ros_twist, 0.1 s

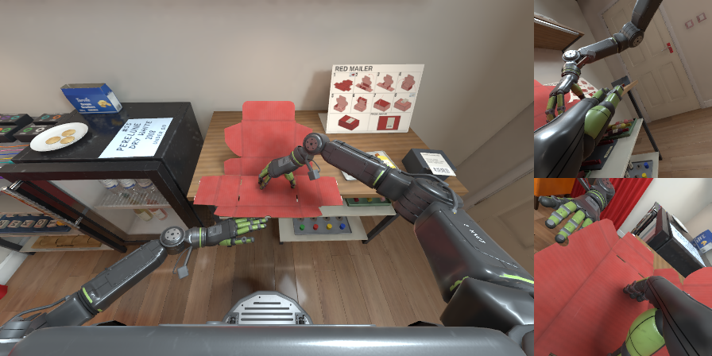R 511 -38 835, 2 3 -100, -1 100 3, 96, tips 15 -12 122, 21 106 124, 3 106 125, -12 107 122, -28 104 102. L 315 66 780, 0 -66 -75, -34 71 -62, 28, tips 55 -104 74, 26 -143 97, 5 -151 106, -17 -141 102, -39 -121 88. Base. Head 0 50. Camera 94 1 1377, 64 0 -77, 0 -100 0

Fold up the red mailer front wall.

right_twist: {linear: {x: 0.000, y: 0.000, z: 0.000}, angular: {x: 0.00, y: 0.00, z: 0.00}}
right_gripper: {position: 0.089}
right_thumb: {thumb_x: 0.000, thumb_y: 0.000, thumb_z: 0.000}
right_index: {index_x: 0.000, index_y: 0.000, index_z: 0.000}
right_middle: {middle_x: 0.000, middle_y: 0.000, middle_z: 0.000}
right_ring: {ring_x: 0.000, ring_y: 0.000, ring_z: 0.000}
right_little: {little_x: 0.000, little_y: 0.000, little_z: 0.000}
left_twist: {linear: {x: 0.098, y: 0.019, z: 0.077}, angular: {x: 0.27, y: -0.05, z: -0.07}}
left_gripper: {position: 0.027}
left_thumb: {thumb_x: 0.000, thumb_y: 0.000, thumb_z: 0.000}
left_index: {index_x: 0.000, index_y: 0.000, index_z: 0.000}
left_middle: {middle_x: 0.000, middle_y: 0.020, middle_z: 0.020}
left_ring: {ring_x: 0.000, ring_y: 0.000, ring_z: 0.000}
left_little: {little_x: 0.000, little_y: 0.000, little_z: 0.000}
cmd_vel: {linear: {x: 0.000, y: 0.000}, angular: {z: 0.00}}
head: {pan: 0.00, tilt: 0.00}
